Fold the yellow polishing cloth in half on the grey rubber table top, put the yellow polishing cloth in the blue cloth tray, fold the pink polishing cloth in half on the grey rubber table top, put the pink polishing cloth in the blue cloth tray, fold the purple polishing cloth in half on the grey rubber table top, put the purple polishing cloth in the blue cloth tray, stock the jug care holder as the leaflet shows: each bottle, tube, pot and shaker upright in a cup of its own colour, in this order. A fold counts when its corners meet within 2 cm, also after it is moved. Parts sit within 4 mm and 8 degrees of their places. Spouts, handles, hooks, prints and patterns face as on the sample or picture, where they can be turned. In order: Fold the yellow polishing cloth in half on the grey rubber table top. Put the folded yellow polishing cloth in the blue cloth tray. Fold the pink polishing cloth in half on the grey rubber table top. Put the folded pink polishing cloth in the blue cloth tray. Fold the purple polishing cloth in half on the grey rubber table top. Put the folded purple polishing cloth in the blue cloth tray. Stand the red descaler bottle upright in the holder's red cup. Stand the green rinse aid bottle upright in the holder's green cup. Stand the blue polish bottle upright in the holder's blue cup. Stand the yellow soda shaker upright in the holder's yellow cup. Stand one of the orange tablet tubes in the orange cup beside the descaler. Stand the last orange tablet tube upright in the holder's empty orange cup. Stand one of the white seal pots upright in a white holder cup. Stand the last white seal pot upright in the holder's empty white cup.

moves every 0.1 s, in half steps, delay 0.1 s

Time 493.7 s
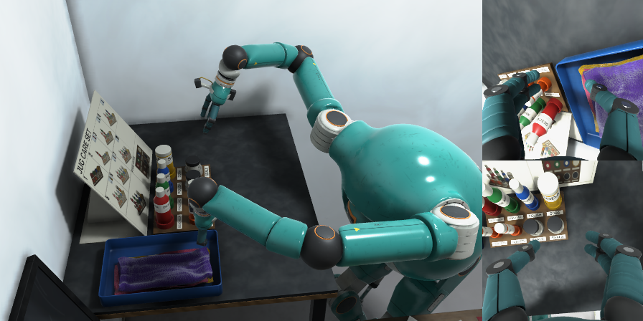C538 R472726595460592499497500600070t500456645i512543646m488543647e547700643 L476753505498591542473540412070t500544646i512457646m488457646e541706442

L503488494497502500500
L509476486494504500500
L517462475490504501500
L525456468487504501500
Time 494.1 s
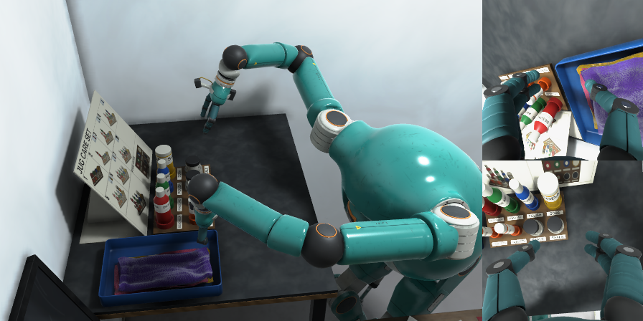C538 R472726595460592499497500600070t500456645i512543646m488543647e547700643 L478748502499592538471537411070t500544646i512457646m488457646e542702440

L528456462487506501500
L528462459487508501500
L530468457486506500500
L533472454486506500500
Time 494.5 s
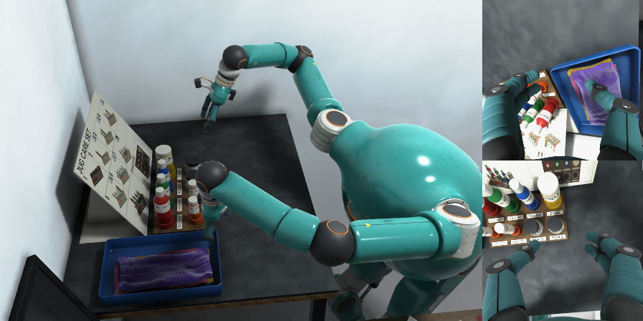C538 R472726595460592499497500600070t500456645i512543646m488543647e547700643 L483740494499595530467528410070t500544646i512457646m488457646e545697436

L536476451487506501500
L536478448487506501500
L538482447487506501500e530470462
L538486450487506501500e529476464
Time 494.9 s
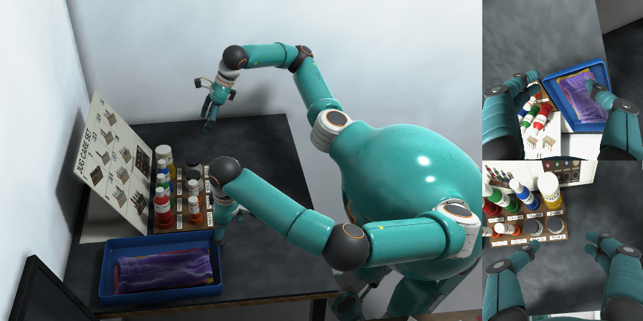C538 R472726595460592499497500600070t500456645i512543646m488543647e547700643 L491735483499598521463519409070t500544646i512457646m488457646e550691428

L532492458489506500500e525484471
L522498471493504498500e514494480
Re499506501 L510500485
hold
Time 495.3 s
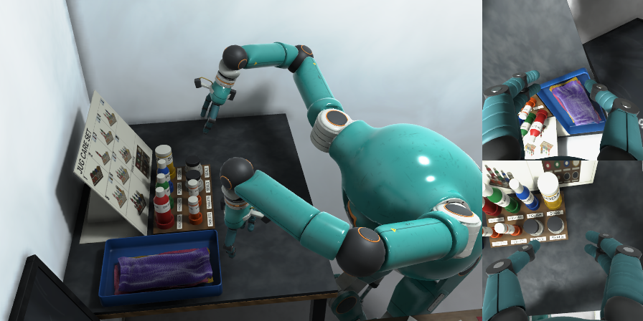C538 R472726595460592499497500600070t500456645i512543646m488543647e548699643 L498733474500599514460513409070t500544646i512457646m488457646e556687421

hold
hold
hold
hold
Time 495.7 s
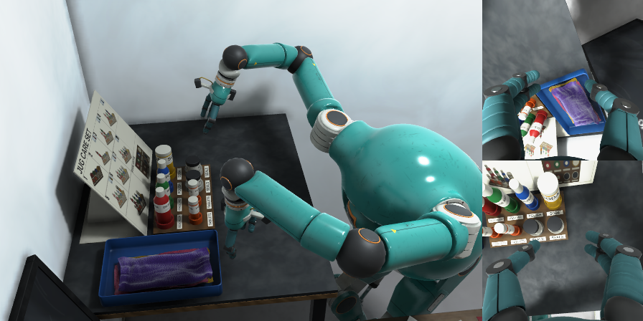C538 R473726595460592499497500600070t500456645i512543646m488543647e547700643 L498734474500599514460513409070t500544646i512457646m488457646e556688421

hold
hold
hold
hold
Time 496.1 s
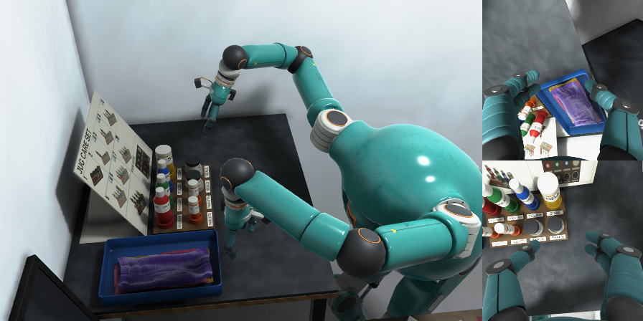C538 R472726595460592499497500600070t500456645i512543646m488543647e547700643 L498734474500599514460513409070t500544646i512457646m488457646e556688421

hold
hold
hold
hold
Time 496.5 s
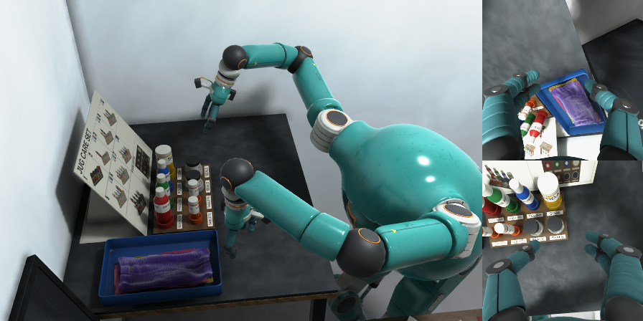C538 R472726595460592499497500600070t500456645i512543646m488543647e547700643 L498734474500599514460513409070t500544646i512457646m488457646e556688421

done
